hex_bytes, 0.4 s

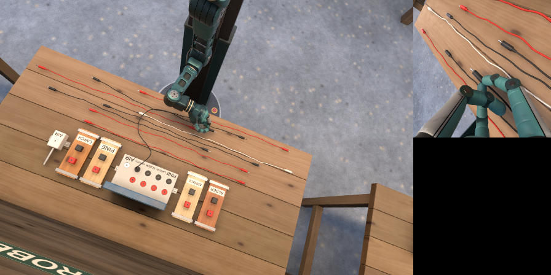R 189 1141 375, 54 77 -34, -79 60 11, 16, tips 0 30 106, 8 5 149, -8 5 149. Base. Camera 1194, 15 95 27, 99 -16 0

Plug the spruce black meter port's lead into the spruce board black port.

8B76846015DC9E1287FEF800800800800800800800800800800800800
